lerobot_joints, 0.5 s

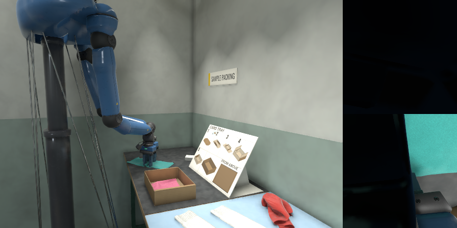R joints -28 0 77 3 -77 -5, 373 -45 15, -2 4 -100, 54 -84 -5, 32. L joints -28 10 65 1 -74 -119, 432 21 15, 1 -3 -100, -55 84 -3, 38. Torso joints 842. Base. Camera -177 -1208 462, 53 84 -10, 85 -53 -1
{"right_j1.pos": -28.3, "right_j2.pos": 0.1, "right_j3.pos": 77.2, "right_j4.pos": 2.8, "right_j5.pos": -77.2, "right_j6.pos": -5.2, "right_grip.pos": 34, "left_j1.pos": -28.2, "left_j2.pos": 10.1, "left_j3.pos": 64.9, "left_j4.pos": 1.3, "left_j5.pos": -73.5, "left_j6.pos": -118.9, "left_grip.pos": 41, "t1.pos": 842.1, "forward.pos": 0.0, "left.pos": 0.0, "turn_left.pos": 0.0}

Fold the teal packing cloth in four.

{"right_j1.pos": -31.1, "right_j2.pos": 0.4, "right_j3.pos": 76.6, "right_j4.pos": 0.2, "right_j5.pos": -77.1, "right_j6.pos": -5.2, "right_grip.pos": 29, "left_j1.pos": -29.4, "left_j2.pos": 13.6, "left_j3.pos": 59.7, "left_j4.pos": -0.1, "left_j5.pos": -73.4, "left_j6.pos": -114.4, "left_grip.pos": 35, "t1.pos": 841.3, "forward.pos": 0.0, "left.pos": 0.0, "turn_left.pos": 0.0}
